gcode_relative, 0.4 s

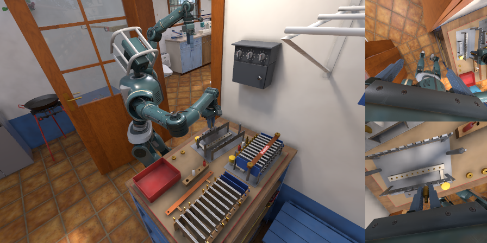R 425 -276 1062, -1 -1 -100, -89 -45 1, 15. L 396 131 1448, 0 0 -100, 0 -100 0, 110. Base. Camera 193 -1086 1683, 7 82 -57, 99 -14 -9

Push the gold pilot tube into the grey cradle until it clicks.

T1 G91 G1 X41.2 Y69.5 Z-29.7 A0.0 B0.0 C0.0 S0.0
